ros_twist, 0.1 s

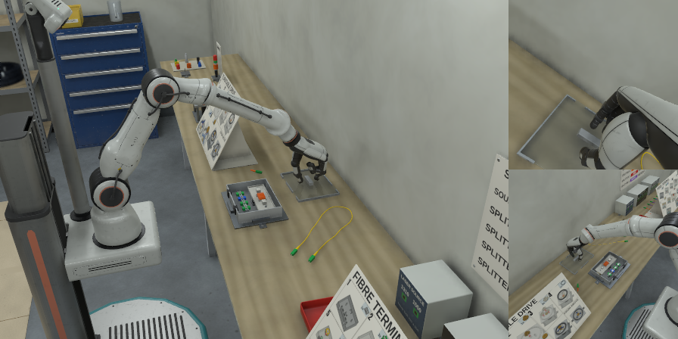R 759 91 34, -1 6 -100, 100 2 -1, 24, tips 21 35 176, 22 99 178, 9 62 105, -14 57 94, -30 55 85. Base. Camera 189 -1406 952, 21 85 -48, 97 -25 -4

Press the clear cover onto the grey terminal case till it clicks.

twist: {linear: {x: 0.000, y: 0.000, z: 0.000}, angular: {x: 0.00, y: 0.00, z: 0.00}}
gripper: {position: 0.024}
thumb: {thumb_x: 0.000, thumb_y: 0.000, thumb_z: 0.000}
index: {index_x: 0.000, index_y: 0.000, index_z: 0.000}
middle: {middle_x: 0.000, middle_y: 0.000, middle_z: 0.000}
ring: {ring_x: 0.000, ring_y: 0.000, ring_z: 0.000}
little: {little_x: 0.000, little_y: 0.000, little_z: 0.000}
cmd_vel: {linear: {x: 0.000, y: 0.000}, angular: {z: 0.00}}
